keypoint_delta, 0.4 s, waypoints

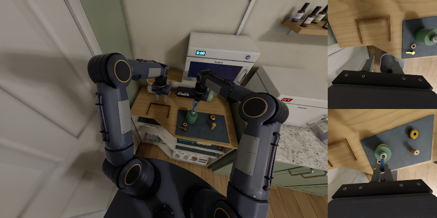R 216 573 487, 0 100 -1, 93 0 -37, 11. L -18 554 522, 0 100 0, 93 0 -37, 46. Base. Camera 787, 0 79 62, 100 0 0

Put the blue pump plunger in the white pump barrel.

R507508507510500496491500504 L500500500500500500500500500 B500500500
